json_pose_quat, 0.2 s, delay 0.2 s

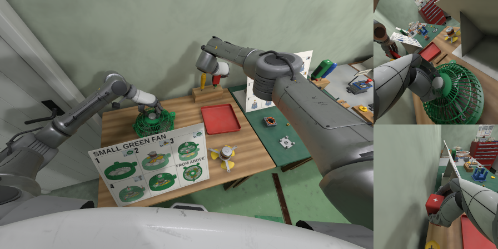R 879 -112 189, 59 10 -80, 17 -99 0, 36, tips 14 24 134, 25 76 135, 7 76 136, -11 75 131. L 566 217 147, 0 0 -100, -17 99 0, 29, tips 15 -28 134, 27 -73 136, 7 -72 135, -11 -66 131. Base. Head 5 56. Camera 129 8 730, 56 5 -83, 8 -100 0
{"right": {"position": [0.879, -0.112, 0.189], "rotation": [0.028, -0.946, -0.079, -0.314], "gripper": 0.036, "thumb": [0.014, 0.024, 0.134], "index": [0.025, 0.076, 0.135], "middle": [0.007, 0.076, 0.136], "ring": [-0.011, 0.075, 0.131]}, "left": {"position": [0.566, 0.217, 0.147], "rotation": [0.001, -0.086, 0.996, -0.001], "gripper": 0.029, "thumb": [0.015, -0.028, 0.134], "index": [0.027, -0.073, 0.136], "middle": [0.007, -0.072, 0.135], "ring": [-0.011, -0.066, 0.131]}, "base": [0.000, 0.000, 0.000], "head": [0.082, 0.970]}

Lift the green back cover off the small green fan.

{"right": {"rotation": [0.027, -0.946, -0.080, -0.314], "gripper": 0.021, "thumb": [0.019, 0.066, 0.118], "index": [0.023, 0.052, 0.127], "middle": [0.006, 0.062, 0.131], "ring": [-0.012, 0.069, 0.130]}, "left": {"position": [0.566, 0.217, 0.152], "gripper": 0.014, "thumb": [0.019, -0.067, 0.118], "index": [0.022, -0.047, 0.126], "middle": [0.006, -0.058, 0.130]}, "head": [0.083, 0.969]}
